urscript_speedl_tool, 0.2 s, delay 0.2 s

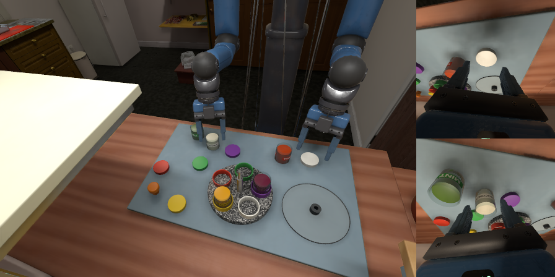R -36 490 486, 0 94 -34, 100 0 0, 64. L 261 490 400, -20 94 -28, 81 0 -59, 68. Base. Camera 553, -7 72 70, 99 10 0

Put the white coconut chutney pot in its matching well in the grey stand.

speedl(in_tool([0.000, 0.000, 0.003, -0.01, 0.00, -0.02]), a=5) # right
rq_move(153) # right
speedl(in_tool([0.000, 0.000, 0.000, 0.00, 0.00, 0.00]), a=5) # left
rq_move(70) # left
set_base([0.000, 0.000, 0.00])
